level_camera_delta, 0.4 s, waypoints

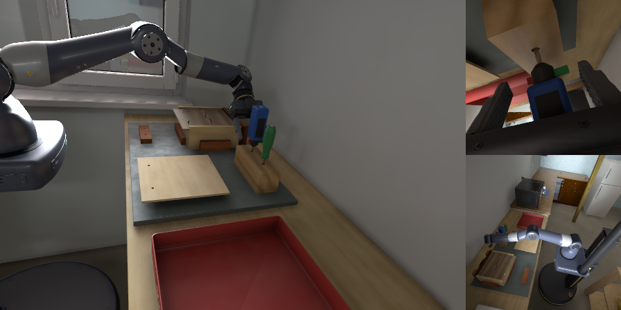R 110 317 801, 28 68 -68, 94 -5 34, 80. Base. Camera 454, 6 44 89, 99 -14 0

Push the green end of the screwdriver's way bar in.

R489508487498500499500 B500500500
